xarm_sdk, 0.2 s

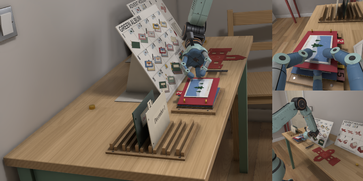R 389 251 66, -24 89 -39, 81 -3 -58, 25, tips 0 -20 147, 17 10 146, -19 11 146. Base. Camera 107 1459 503, 36 -86 -35, -93 -35 -11
arm.set_servo_cartesian([388.7, 251.0, 65.5, -123.7, -45.7, 40.5])
arm.set_gripper_position(150)
arm.move_thumb(0.0, -19.7, 146.9)
arm.move_index(17.4, 9.6, 146.1)
arm.move_middle(-19.1, 11.1, 146.5)
base.move(0.0, 0.0, 0.0)

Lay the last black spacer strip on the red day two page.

arm.set_servo_cartesian([388.1, 251.7, 60.5, -132.1, -43.7, 47.8])
arm.set_gripper_position(148)
arm.move_thumb(0.0, -19.5, 146.9)
arm.move_index(17.4, 9.8, 146.0)
arm.move_middle(-18.9, 10.8, 146.0)
